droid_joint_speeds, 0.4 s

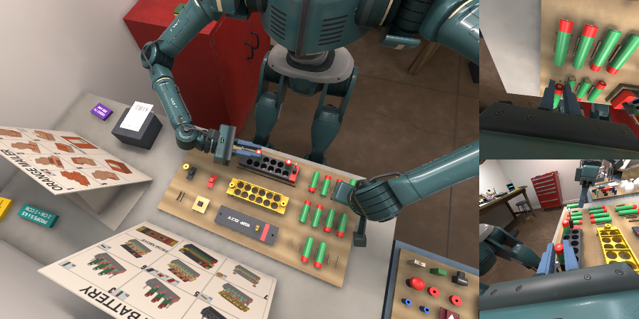R joints 41 47 -65 100 -48 56 -87, 370 -45 82, -23 93 -29, 97 24 0, 17. L joints 100 44 -123 96 -70 74 40, 414 234 54, -29 -3 -96, -6 -100 5, 17. Torso joints 398. Base. Camera 663 97 701, -37 -26 -89, -38 92 -11

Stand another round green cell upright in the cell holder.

[0.04, 0.03, 0.00, 0.06, -0.02, -0.02, 0.06, 0.71, -0.01, 0.13, 0.42, 0.03, 0.53, 0.08, -1.18, 1.00, 0.001, 0.000, 0.000, 0.000]
